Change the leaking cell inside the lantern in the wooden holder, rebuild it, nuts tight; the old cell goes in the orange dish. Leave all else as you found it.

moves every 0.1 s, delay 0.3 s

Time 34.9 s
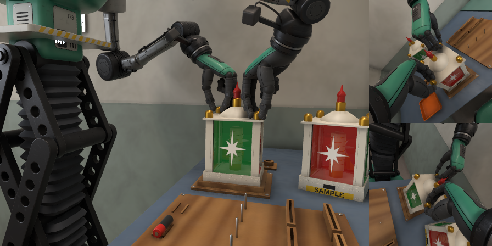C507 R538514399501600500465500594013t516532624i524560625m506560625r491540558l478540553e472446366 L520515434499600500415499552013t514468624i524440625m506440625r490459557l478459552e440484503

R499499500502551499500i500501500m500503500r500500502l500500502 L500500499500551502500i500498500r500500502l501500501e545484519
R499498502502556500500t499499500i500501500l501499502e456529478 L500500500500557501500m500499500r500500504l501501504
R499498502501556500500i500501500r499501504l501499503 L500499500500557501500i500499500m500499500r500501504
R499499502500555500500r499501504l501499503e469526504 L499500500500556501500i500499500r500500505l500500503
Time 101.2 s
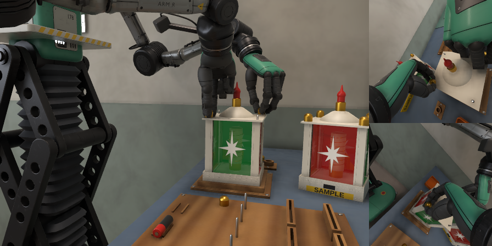C507 R513514408500600499503501600010t516535624i523560625m506558624r490540559l479540553e443467344 L544515425500600500441499581010t515465624i523440625m506440625r490460559l479460553e470480500

Rt500501500i500500499m500499500r500500501l500500501 Lt500499500i500501500m500501500r500500501l500501501
R499499500500511500500t500499500i500501500m500501500 L501499500501512502500t500501500i500499500m500499500
R499499500502534499500t500499500i500502500m500502500 L502499500501535506500t500501500i500498500m500498500
R499499499503554498500t500499500i500503500m500503500 L502499500501554508500t500501500i500497500m500497500
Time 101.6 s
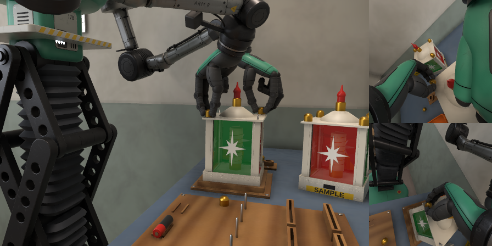C507 R513514408500600501457500590010t515534624i523559625m506558624r490541557l479541552e453462350 L544515425500600499410500544010t515466624i523440625m506440625r490459557l478459551e461484492

R499499499502562498500t501499500 L501498500501562505500e546476515
R499499500501563499500i500501500 L500499500500564502500t500501499i500499500
R500499501501563500500m500501500r500499500l500499500e456520500 L499499500500565501500
R500499502501563500500t500499500m500502500r500499503l500500502 L500499500500564501500i500501500
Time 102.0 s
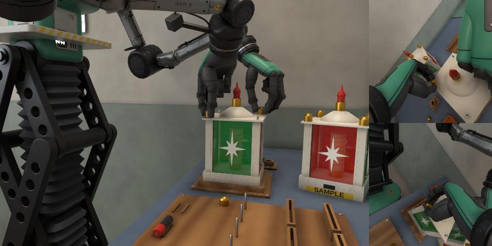C507 R513514408502600502496499600015t515531624i524562625m506561625r490541558l478541552e443467344 L545515425494600502435495576015t516468624i524438625m506438625r490459558l478460553e471480497

R501499502501564499500i500501500l500500502 L500499500500564501500t500501500i500500501r500500502l501500502
R501499501500564500500t499504501i500498501m500496501r499500508l501499507 L500500501498564501500t499498501i500503500m501504500r500501508l501501507
R501499499501564502500m500496501 L499500501495564501500i500504500
R501499499502553502500i500497500m500495500r500500504 L499499502493553501500t500497501i500505500m500505500
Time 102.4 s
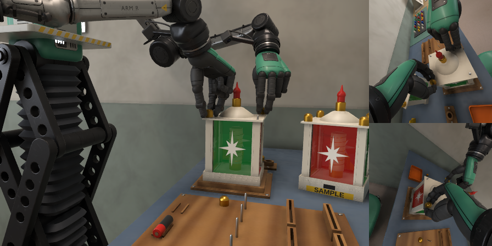C507 R512514408502600500573499568017t516531624i524563625m506563625r491540559l478540553e426474343 L545515426497600507517494598017t516469623i524437625m506437625r490459558l478460553e488470495

R501499500501530501500t500503499i500499500m500498499e501507527 L500499502496530501500t500496500m500499500
R501499500499500500500t501508497i500497499m500497498r500500499l500500499 L500499501498499501500t500496499i500501499m500502499
R500499500499468500500t502513495i499495498m500495497r500500497l500500497 L500500500500467500500t500491497i499503498m500505498r500499498l500499498
R500499500500446499500t502515495i499494498m500494497e512480448 L500500500500446500500t500493498m500505498r500500497l501500497
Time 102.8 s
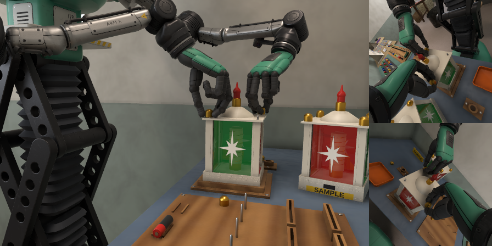C507 R513514408500600501600500491013t515533625i524561625m506560626r490540566l479539560e419484363 L545515426501600501585499553013t515468625i524440625m506440626r490460565l479461559e501458481

R500498500501438499500r500500497l501500497 L499499500499437500500t501492497l501500497e460536541
R500498500501437499500r500500497 L500499500499437500500t501491497i499503499m500506498r500500497l501500497
R500498501501437499500r500500497l501501498e534473473 L500499500499437500500t501490497i499504499r500500497
R501498501501437499500t500512496r500500497l500500498 L500499500499437500500t501489496m499507497r500500497l500500498
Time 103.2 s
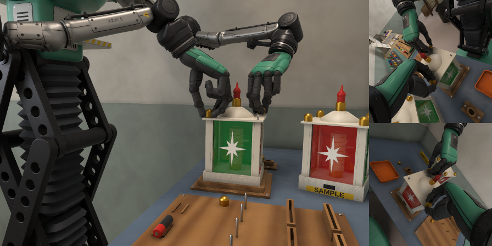C507 R513515408499600499598501522009t515535624i524560625m506558624r490540564l479539557e421481353 L545515426500600501564499577011t515466624i524441625m506440625r490459564l479461558e496464488

R501498501501437500500 L500499500499437499500t501488496i499505498r500500497l500500498e454524504
R500498501501437500500r500501497l500500498 L500499500499437499500l500500498
R500498501501437500500 L500498500499437500500i499506498r500499497l500499498
R500498501501448500500 L500498500499448500500
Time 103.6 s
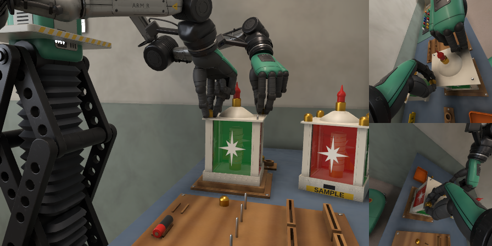C507 R513514407500600499546501589009t516535624i524560625m506558624r490540560l479540555e434470341 L545515426500600501481499598010t515466624i523441625m506440625r490460560l479461555e478476501

R499498501501471500500r500501498l500501499 L501498500500471499500
Lr499499499l500499499
R499499500500499500500 L500498500
Rr499501499l500501499 L500498500501500500500
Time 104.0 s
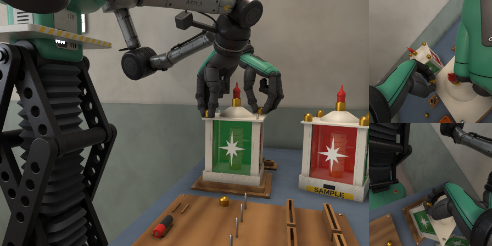C507 R513514408500600500465500594009t515535624i524560625m506558625r490541558l479540553e452462348 L544515425499600499415500552009t515465624i524441625m506441625r491459557l479460552e462484493

Li499505498m500504498r500498499l500499499
hold
R499498500t500507498i499497499m500497499 Lt500493498i499503499m500503499r500499500
R499498501t500501500i500499500m500499500 Lt500499500i500501500m500501500r500501500l500501501
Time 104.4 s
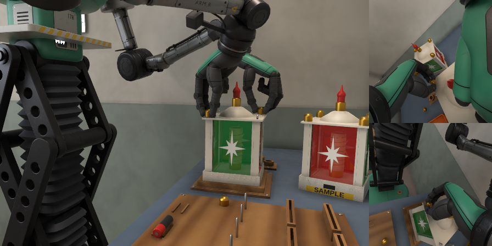C507 R513514408500600500457499590009t515535624i524559625m506558625r490542556l478541552e454461350 L544515425500600500410500544009t515466624i524442625m506442625r490458556l478459551e460484491

Rt500499500i500501500m500501500 Lt500501500i500499500m500499500e506498505
R499498501500501500500t500499500i500502500m500502500r501500500 Lt500501500i500498500m500498500r500501500e508497509
R499498500501512499500t500499500i500503500m500503500 L500499500500512502500t500502500i500498500
R499499500503535498500t500499499i500503500m500503500 L500500500500535506500i500498500m500497500
R499500499504554497500t500499499 L501500500500554508500t500502500
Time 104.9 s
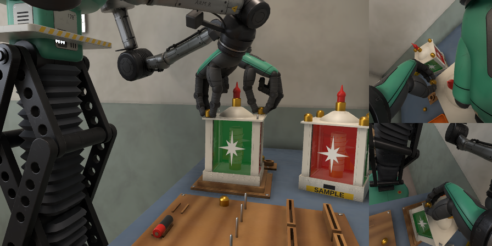C507 R513514408500600500457500590011t515533625i524560625m506559625r490542556l478542551e454461350 L545515425500600500410500544012t515468624i524441625m506441625r490458556l478459551e461484492

R499500499503562498500 L501498500501562505500t500501500i500498500m500498500r500501502l501500501
R499500500501563499500e450519487 L500498500500563502500m500498500r500502503l501501504e543476501
R499500501501563500500t500499500m500501500r499499502l500499502 L499499500500564501500t500501500r500501505l501501503
R499499501501563500500i500501500m500502500r499498506l501498503 L499500500500564501500i500499500
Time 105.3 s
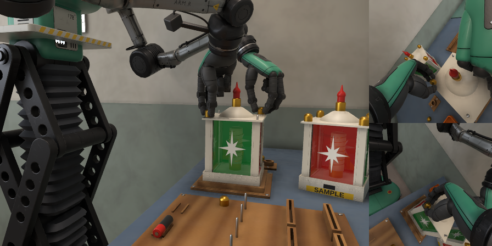C507 R513514408503600502497498600017t515531624i524563625m506562625r491542556l478542551e443466343 L545515425494600502435495576016t515469624i524438625m506438625r490458556l478459551e472479499

R500499501500563500500r499500505l501498505 L500499500500564501500m501499500r500500503l501502503
R502499500500564501500t500504500i500496500m500496500r500499508l501499507 L500499500498564501500t500495500i500504500m501504500r500500505l500501505
R502500499501564503500i500496500 L500500501494564501500t500495500l500500504
R501500499502553503500i500496500m500495500l500500503 L499500501493552501500i500504500m500504500
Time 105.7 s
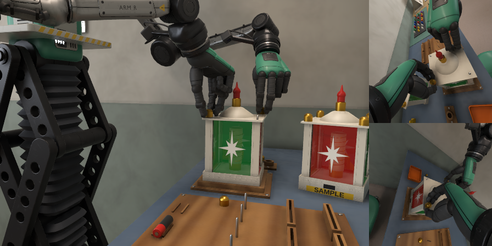C507 R512514408504600500574497567019t515530624i524564625m506564625r490541558l478541553e426474342 L545515426497600507517493598019t515471624i524436625m506436625r490460561l479460555e489469496

R500500500501530502500t501499500i500500501m501500500 L499500501495529501500t500500499i499500500m499500500
R500500501500499500500t502504499i499499499m500499499r500501499l500500499e504499496 L500500501499499500500t500495498i499501499m500502499r500500499
R500500501499467500500t502510497i499496498m500497498r500500497l500500497e507489464 L500500500500467500500t501490497i499503499m500504498r500500497l501500497
R500500500499447499500l501500497 L500500500500446500500t500495499i500502500m500502499
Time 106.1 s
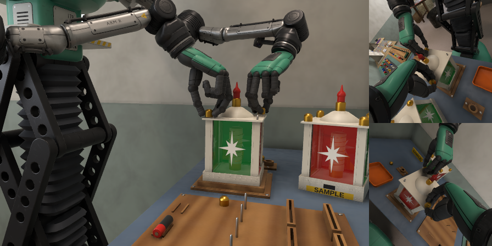C507 R513514408500600501599500490013t514532624i524560625m506560625r490540566l479539559e419484362 L545515426501600501585499553013t515467624i524440625m507439625r490460566l478461559e501458482

R500499500500439499500t500510497m500496498r500500497 L499499500499438500500t500495499i500502500m500503499r500500497
R500499500501437499500t500511497i499495499r500500497l501501498 L499499500499437500500t500494498i500503499m500504498r500500497l501500498
R501498500501436500500m500496499r500500497l500500498e534472471 L500499500499437500500t501492498l501500498e455528530
R501498500501437500500t500511497m500495499r500500497l500500498 L500499500499437500500t502491498i499504499m500505498r500500497l500500498
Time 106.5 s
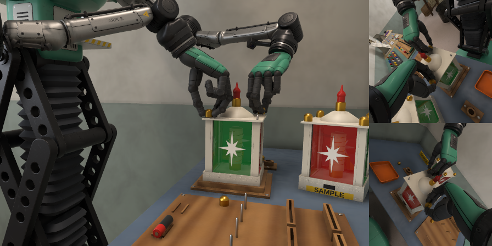C507 R513514408500600499598501521011t516533624i523560625m506559624r490540564l479539557e421481353 L545515426500600501564499577011t515465623i523440625m506439625r490460563l479461557e496463489

R501498501501437500500i499494498m500495498r500500497l500500498 L500499499499437499500t502490497i499505498m499506498l500500498e456524506
R501498501501437500500l500501498 L500499499499437499500t501489497r500499497l500500498
R501498501501436500500 L500499499499437499500i499507498m499507498l500499498
R500498501501448500500t499511496r500501498l500501498 L501498500499448499500t500488496
